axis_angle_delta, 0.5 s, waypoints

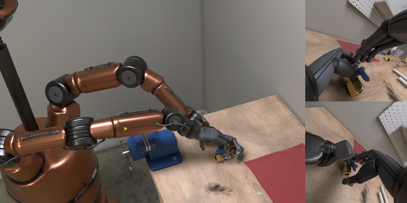R 672 196 67, 16 13 -98, 88 42 20, 70, tips 13 -2 104, 18 81 105, 3 80 105, -10 80 102. L 740 201 33, 60 -76 -24, -79 -61 -5, 16, tips 17 -26 103, 17 -50 103, 3 -59 104, -11 -68 102. Camera 1067 -769 1181, -42 64 -65, 88 47 -10

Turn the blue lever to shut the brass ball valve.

right position: 0.0 0.0 0.0; rotation: 0.56 -0.06 -0.83 0.5; gripper: 7.0; thumb: 0.0 0.0 0.0; index: 0.0 0.0 0.0; middle: 0.0 -0.1 0.0; ring: 0.0 0.0 0.0
left position: 0.0 0.0 -0.2; gripper: 3.8; thumb: -0.8 1.5 0.2; index: 0.0 -1.0 0.2; middle: 0.0 -0.2 0.2; ring: 0.1 0.6 0.0
